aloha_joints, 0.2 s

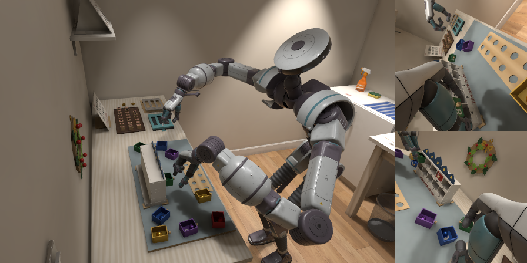R joints 95 81 -67 122 77 -46 13, 659 -330 152, 12 7 -99, 85 50 14, 18, tips 24 32 133, 25 85 135, 9 55 92. L joints 77 44 -38 115 70 -72 -44, 728 127 135, 46 3 -89, -7 100 0, 36, tips 22 -19 153, 21 -97 155, 8 -54 91. Torso joints 385. Base. Camera 972 1013 909, -29 -81 -51, -95 31 5
[1.341, 0.770, -0.669, 2.003, 1.219, -1.251, -0.764, 0.31, 0.022, -0.019, 0.153, 0.021, -0.097, 0.155, 0.008, -0.054, 0.091, 1.666, 1.418, -1.161, 2.131, 1.337, -0.804, 0.230, 0.15, 0.024, 0.032, 0.133, 0.025, 0.085, 0.135, 0.009, 0.055, 0.092, 0.385, 0.000, 0.000, 0.000]

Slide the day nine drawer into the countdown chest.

[1.305, 0.807, -0.652, 2.053, 1.152, -1.227, -0.695, 0.30, 0.022, -0.019, 0.153, 0.021, -0.098, 0.154, 0.008, -0.054, 0.092, 1.666, 1.418, -1.161, 2.131, 1.336, -0.805, 0.231, 0.15, 0.024, 0.032, 0.133, 0.026, 0.085, 0.135, 0.009, 0.055, 0.093, 0.385, 0.000, 0.000, 0.000]
